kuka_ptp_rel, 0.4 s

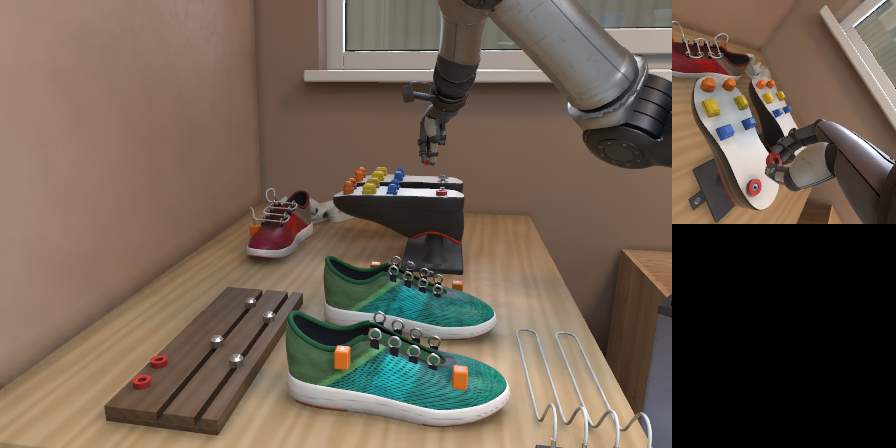R joints 131 16 -105 129 75 -33 -29, 7 -534 220, 0 0 -100, -60 -80 0, 13, tips 13 27 104, 21 52 106, 5 52 105, -8 36 47. Torso joints 743. Base. Camera 855 112 382, -66 -70 -27, -73 68 0

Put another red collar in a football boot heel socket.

PTP_REL {A1 4.83, A2 4.89, A3 0.53, A4 0.41, A5 9.43, A6 5.00, A7 -11.15}
GRIP(0.3)
